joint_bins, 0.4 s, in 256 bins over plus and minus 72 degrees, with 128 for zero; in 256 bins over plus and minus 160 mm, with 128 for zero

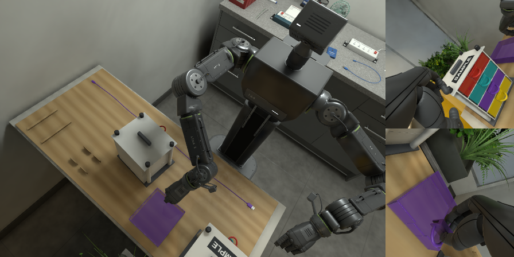R joints 100 7 -124 76 65 -68 74, 622 -66 113, -3 -38 -93, 100 -1 -3, 6, tips 12 31 104, 20 49 105, 5 49 105, -8 36 47, -18 35 42. L joints 37 73 -28 115 71 -48 7, 542 304 251, 34 -8 -94, -83 44 -34, 15, tips 14 -19 90, 14 -59 92, 6 -36 62, -8 -34 55, -18 -32 50. Torso joints 799. Base. Camera 829 45 1010, -47 -22 -85, -62 78 14

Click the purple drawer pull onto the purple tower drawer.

122 128 130 125 123 128 128 0 128 126 129 128 129 128 128 129 129 128 128 128 128 128 128 128 128 128 128 128 128 128 50 128 128 128 128 128 128 128 128 128 128 128 128 128 128 128 127 128 128 128
